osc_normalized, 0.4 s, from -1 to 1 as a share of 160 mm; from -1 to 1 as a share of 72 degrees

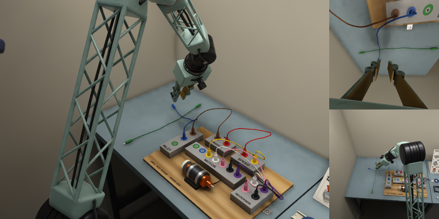R 403 -675 155, 54 -13 -83, 23 97 0, 31. Camera -551 133 897, 67 -51 -55, -62 -78 -4

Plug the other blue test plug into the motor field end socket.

[0.153, -0.152, -0.296, -0.017, -0.067, -0.095, 0.65]
